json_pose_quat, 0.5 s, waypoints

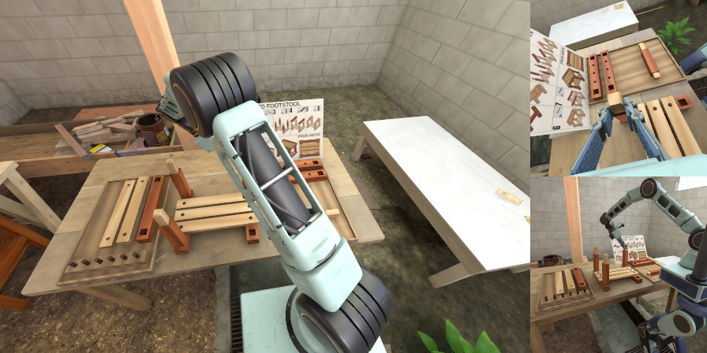R 544 132 945, 1 -62 -78, -100 0 -1, 23. Base. Camera -5 123 1457, 65 -10 -75, -15 -99 0
{"arm": {"position": [0.544, 0.132, 0.945], "rotation": [0.228, 0.666, -0.669, 0.236], "gripper": 0.023}, "base": [0.000, 0.000, 0.000]}

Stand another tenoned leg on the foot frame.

{"arm": {"position": [0.542, 0.130, 0.916], "rotation": [0.226, 0.672, -0.670, 0.221], "gripper": 0.000}, "base": [0.000, -0.001, 0.000]}
